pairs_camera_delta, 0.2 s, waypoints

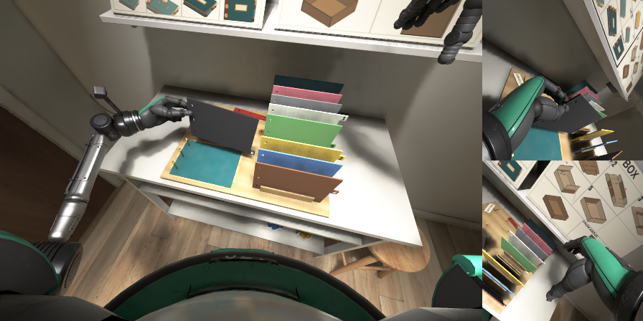R 277 -190 262, 0 56 83, 2 -83 56, 96, tips 15 -12 123, 21 106 124, 4 106 125, -13 107 122, -28 104 102. L -155 -145 516, 98 18 -4, -16 78 -60, 0, tips 15 -43 124, 23 -54 126, 6 -54 125, -10 -42 56, -22 -42 51. Base. Head 1 52. Camera 526, 0 -55 -83

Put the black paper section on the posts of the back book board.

R: position x=+0 y=+0 z=+0 | L: position x=-12 y=+4 z=+2 rotation rx=-8.7 ry=-1.9 rz=+1.3 thumb thumb_x=+8 thumb_y=-47 thumb_z=-35 index index_x=-6 index_y=+27 index_z=-15 middle middle_x=-2 middle_y=+25 middle_z=-17 ring ring_x=+0 ring_y=+0 ring_z=+0 little little_x=+1 little_y=+0 little_z=+1 | base forward=+0 left=+0 turn_left=+0.0 | head pan=+0.1 tilt=-0.1
